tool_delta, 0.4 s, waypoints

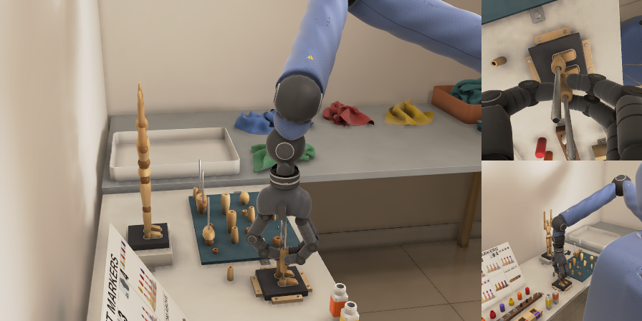R 100 638 979, 2 100 1, 99 -2 -15, 7, tips 0 -16 158, 15 14 160, -15 14 160. Camera 709, 1 39 92, 100 -2 0

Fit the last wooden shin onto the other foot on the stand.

R499500505500500500497t500501500i500499500m500499500
